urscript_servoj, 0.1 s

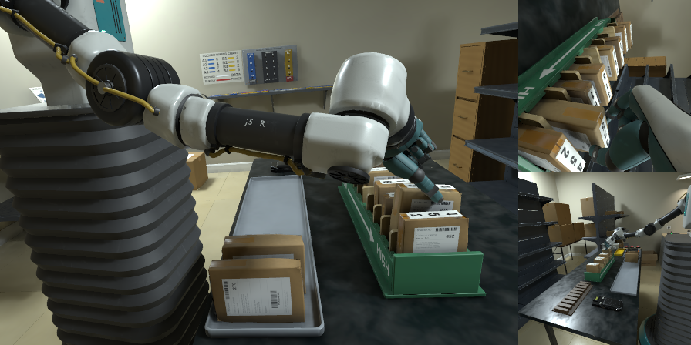R joints 49 12 33 -119 69 40, 676 -153 895, 64 12 -76, -19 98 -1, 19, tips 15 23 124, 15 69 126, 6 45 63, -10 43 56, -22 42 50. Torso joints 381. Base. Camera 560 -662 1093, -26 91 -31, 97 25 -9
servoj([0.8555, 0.2137, 0.5821, -2.0783, 1.2074, 0.6991])
rq_move(205)
set_thumb([0.015, 0.023, 0.124])
set_index([0.015, 0.069, 0.126])
set_middle([0.006, 0.045, 0.063])
set_ring([-0.010, 0.043, 0.056])
set_little([-0.022, 0.042, 0.050])
set_torso([0.381])
set_base([0.000, 0.000, 0.0000])

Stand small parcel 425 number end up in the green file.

servoj([0.7676, 0.2146, 0.6590, -2.0302, 1.1556, 0.6367])
rq_move(246)
set_thumb([0.015, 0.032, 0.122])
set_index([0.017, 0.060, 0.123])
set_middle([0.006, 0.044, 0.063])
set_little([-0.021, 0.042, 0.050])
